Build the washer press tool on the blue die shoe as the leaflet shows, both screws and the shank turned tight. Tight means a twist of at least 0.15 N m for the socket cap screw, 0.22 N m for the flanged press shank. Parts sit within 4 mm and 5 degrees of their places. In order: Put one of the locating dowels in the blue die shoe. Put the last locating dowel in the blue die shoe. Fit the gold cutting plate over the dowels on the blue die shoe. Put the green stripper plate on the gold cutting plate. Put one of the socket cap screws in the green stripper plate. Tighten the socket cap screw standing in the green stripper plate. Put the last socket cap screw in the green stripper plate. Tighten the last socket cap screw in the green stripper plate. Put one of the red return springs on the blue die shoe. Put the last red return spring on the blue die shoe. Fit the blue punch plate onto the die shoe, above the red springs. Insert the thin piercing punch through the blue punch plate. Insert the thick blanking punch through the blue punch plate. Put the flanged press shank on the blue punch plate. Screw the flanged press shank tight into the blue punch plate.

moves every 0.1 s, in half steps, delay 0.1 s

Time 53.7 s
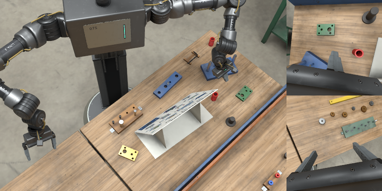C561 R392859370498591458420474446110e342776423 L625896494538591488422525443000e617794550

L416494500502508507500
L401498493500504513500
L389504485497500519500
L384510473495496522500
L384516464492490528500
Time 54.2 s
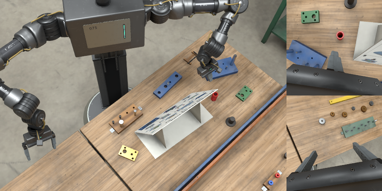C561 R392859370498591458420474446110e342775423 L600896493528595485417516446000e619796542

L388518455490486528500
L394516449488484527500e500526413
L397514442486482525500e493522403
L400514436488482524540e485526393
L402510433490482518540e475534374
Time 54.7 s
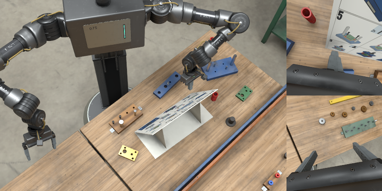C561 R392859370498591458420474446110e342776423 L571900479508597478424492435000e619803518

L402508430491482516540e460534364
L405504427492484512540
L409502428494486510540
L410500427495488509540
L410500427496488507529
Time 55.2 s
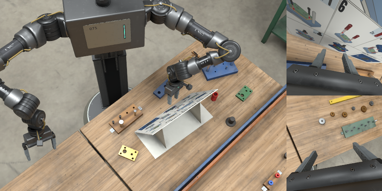C561 R392859370498591458420474446110e342776423 L546902460500596471436478426058e607810482

L413498426498488506500
L410496424498488506500e402490393
L411494425498490506500e402486412
L410492427496492505500
L410490429495494506500
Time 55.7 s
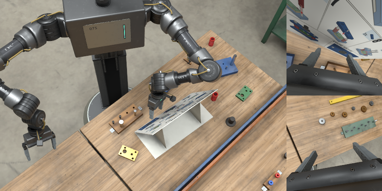C561 R392859370498591458420474446110e342776423 L523901441498595469445473421080e582809452

L409488428495496506500
L412488431
L410488429
L413492426507502498500e409482462
L420496424516500493500
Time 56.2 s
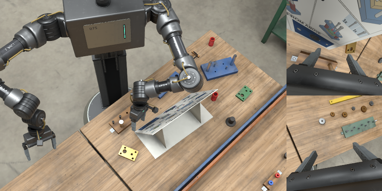C561 R392859370498591458420474446110e342776423 L499898422496594467448470420080e559808439

L429504419523498491500
L438514421526496491500
L460530424526492494500
L483548433528488495500e399522498
L510556448521484500500e429530503
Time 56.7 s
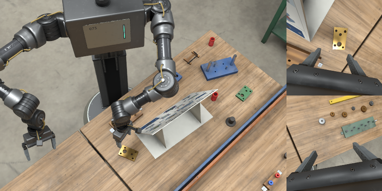C561 R392859370498591458420474446110e342776423 L483903401504599490450493414080e532806432

L524554463512484505500e465536507
L532550475506484505500
L525538482502488507500
L516522490500492506500
hold
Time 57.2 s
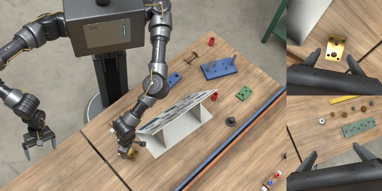C561 R392859370498591458420474446110e342775423 L488915394500600501461501408080e521815434

hold
hold
hold
hold
hold
L501500498
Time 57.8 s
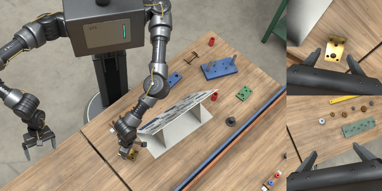C561 R392859370498591458420474446110e342775423 L488915393500600500462500408080e522816434

hold
hold
hold
L500512500
L500522500
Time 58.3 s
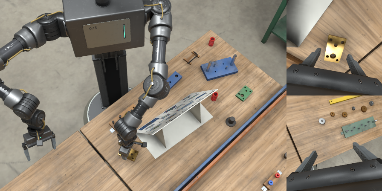C561 R392859370498591458420474446110e342775423 L488915393500600500462500408080e522816434

L499530502500500497500
L500532500
L500528500
L500520500
L500510500
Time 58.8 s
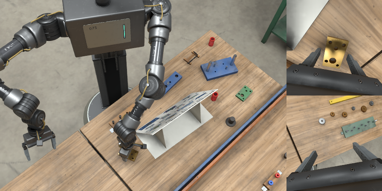C561 R392859370498591458420474446110e342775423 L488922393501600500462501408080e517821436

hold
hold
L500500500500500500460
L500500500500500500460
L500500500500500500460
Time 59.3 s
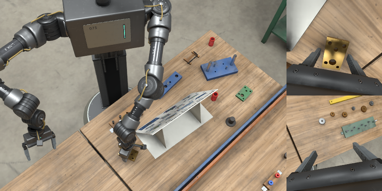C561 R392859370498591458420474446110e342775423 L488924393501600500462501408073e516822437

L502500501500500500460
L502498501499500502490
L502498501500500500490
L500500500500500500490
hold
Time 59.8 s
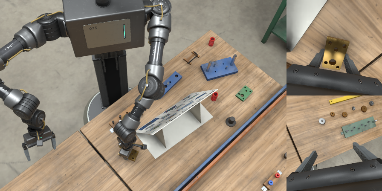C561 R392859370498591458420474446110e342775423 L488924393501600500462501408058e516822437

hold
hold
hold
hold
L497476503
L493452505
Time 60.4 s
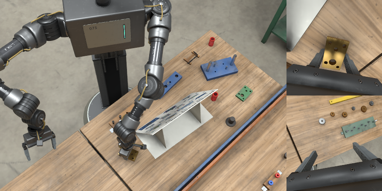C561 R392859370498591458420474446110e342775423 L488924393501600500462501408058e516822437

L485428511497498500500
L475416523496496499500
L468408541494498498500
L471408556491500498500e543442489
L489416569487502500500e556446493
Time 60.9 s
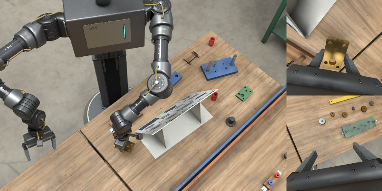C561 R392859370498591458420474446110e342775423 L482904399502600496463497407058e525811433

L515424575483504501500e566436496
L545436577482506503500e577436502
L566448577482508503500e583432507
L577458576485510503500e581438513
Re500496500 L581466574487508502500e583458520
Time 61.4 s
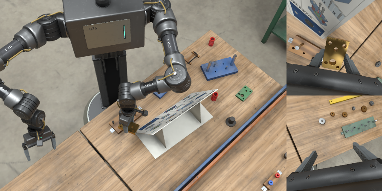C561 R392859370498591458420474446110e342776423 L491888418500598480459481411058e543795433

L585474572493506502500e586476526
L588482572496504502500e588482532
L592484568502500501500
L592488568507496501500
L595490567513492500500
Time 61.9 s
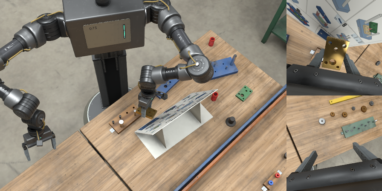C561 R392859370498591458420474446110e342775423 L514882437497597476456477413058e566788441

L599490566517490501500
L599490563520488501500
L599488563521488502500e603484598
L597488561522486505500e599492612
L595488562519486506500
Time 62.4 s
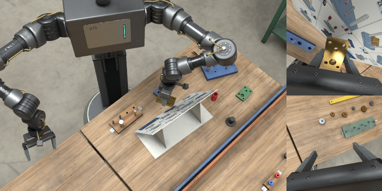C561 R392859370498591458420474446110e342775423 L539880454496600491465491407058e594785461

L596488566516486506500
L592488568516486506500
L592490570513486506500
L590492571510486506500
L585494572509486505500
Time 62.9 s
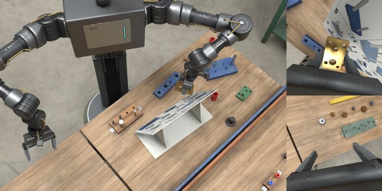C561 R393859370498591458420474446110e342775423 L564878471490599505478502403058e615786497

L584496574507488504500
L584498574505488504500
L583500575503488503500
L582500577502486501500
L579502577502486501500
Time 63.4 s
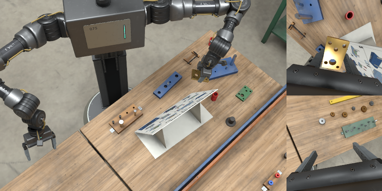C561 R393859370498591458420474446110e342776423 L587878491485599508489506401058e620793535

L579506580500486500500e474508609
Re500496500 L582508580498484499500e471488596
L580512578498482496500e471472583
L579516580499480492500e470464569
L576524577498476487500e472456555
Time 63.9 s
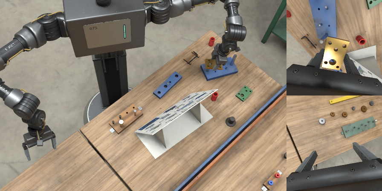C561 R392859370498591458420474446110e342775423 L608881512484599504504505400058e612793563

L571538574497472485500
L561558564500472482500
L548576551501474480500
L531580531500482484500
L515574516501488490500e513524482
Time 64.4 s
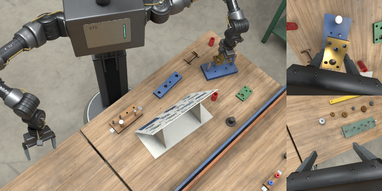C561 R392859370498591458420474446110e342775423 L623896529497600501527502404058e607788573

L506560505
L502542501500498497500
L498520499
L498504499
hold
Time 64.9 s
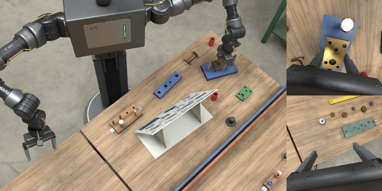C561 R393859370498591458420474446110e342775423 L625909530500600501531501405058e610792568

hold
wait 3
L496496499
hold
hold
hold
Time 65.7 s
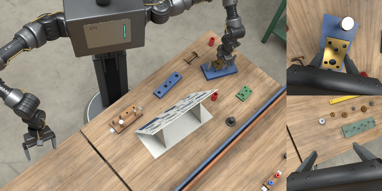C561 R393859370498591458420474446110e342775423 L624909530501600501531501405058e610792568

hold
L500498500
L500502500
L498506499
L498508499
L498508499
L498508499
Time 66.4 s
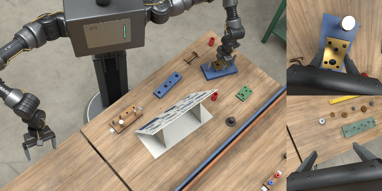C561 R393859370498591458420474446110e342775423 L625910530501600501531501405058e611793566

L499508502e507498485
L499508502
L500506500
L500508500
L499508502
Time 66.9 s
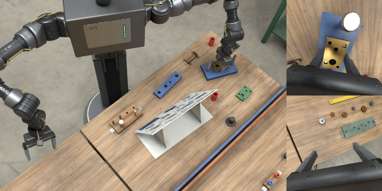C561 R393859370498591458420474446110e342775423 L625913530500600501531501405058e612793563

L499508502
L500508500
L500508500e507498485
L500508500e508498481
L500506500
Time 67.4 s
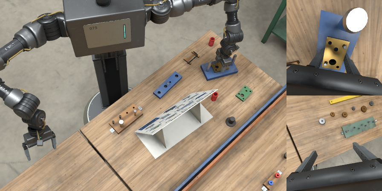C561 R393859370498591458420474446110e342775423 L625917530500600501531501405058e614793560

hold
hold
L500496500
hold
hold
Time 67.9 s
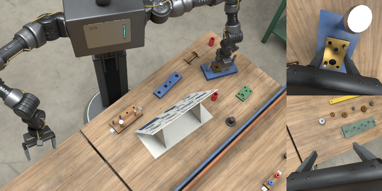C561 R392859370498591458420474446110e342775423 L625918530500600501531501405058e614793558

hold
L500500500500500500515
hold
hold
hold
hold
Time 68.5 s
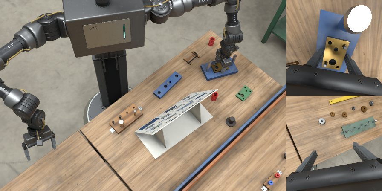C561 R392859370498591458420474446110e342775423 L625918530500600501531501405073e614793558

L499482502
Re500500500 L498458499e491478526
L513444482500492497500
L533444457499484492507
L555456432498478487500
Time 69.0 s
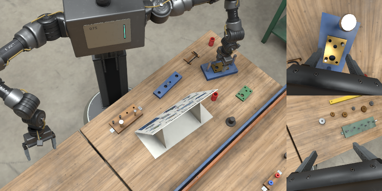C561 R392859370498591458420474446110e342775423 L625910529501600501533501406073e613790562

L566476419498474487500
L570492415496472489500
L568500413495472493500
L567506415496472502500
L564514415498472509500
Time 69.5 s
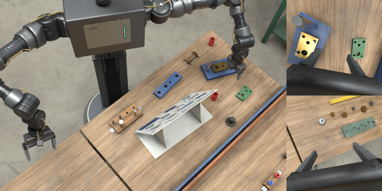C561 R392859370498591458420474446110e342775423 L642904509510599499554494416080e617793551

L559524421500472513500
L552534426500474513500
L541538446501482508500
L526538469502490504500
L512526489
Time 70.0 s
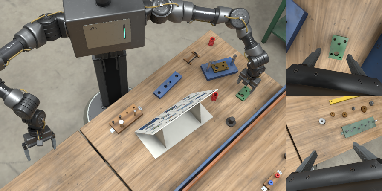C561 R392859370498591458420474446110e342775423 L656911489500600500572500430080e619803523

hold
L500500503
hold
hold
hold
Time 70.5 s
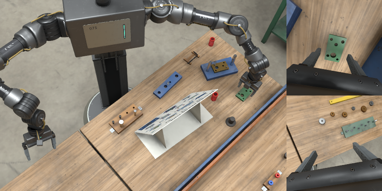C561 R392859370498591458420474446110e342775423 L657915488500600500573500431080e618807518

hold
L502500501
L503500503
hold
hold
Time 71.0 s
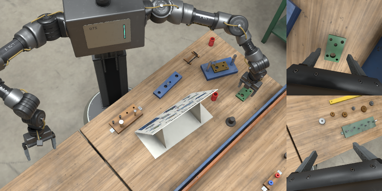C561 R392859370498591458420474446110e342775423 L658915488500600500573500431080e618807518

L498512499
L497524500
L499532502
L500532500
L500528500
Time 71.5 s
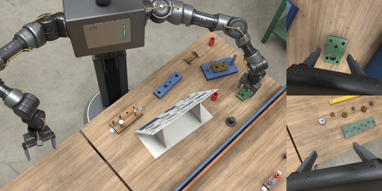C561 R392859370498591458420474446110e342775423 L658919488500600500573500431080e618810516

L498520499498500499500
L500510500
hold
hold
L499500502500500500460
